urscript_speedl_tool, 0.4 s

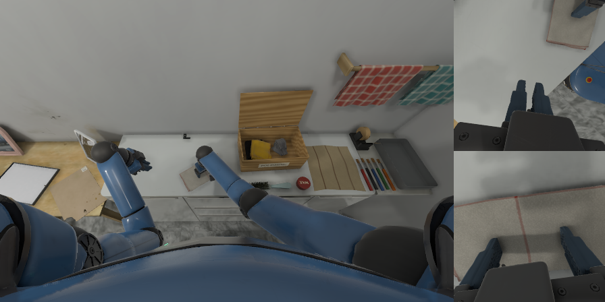R -115 866 415, -9 99 12, 81 0 58, 88. L -357 693 353, 18 95 26, 55 12 -82, 13. Base. Head 0 58. Camera 882, 0 85 53, 100 0 0

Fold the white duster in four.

speedl(in_tool([-0.016, 0.011, -0.002, 0.08, -0.02, -0.50]), a=5) # right
rq_move(17) # right
speedl(in_tool([0.000, 0.000, 0.000, 0.00, 0.00, 0.00]), a=5) # left
rq_move(220) # left
set_base([0.000, 0.000, 0.000])
set_head([0.00, 0.00])
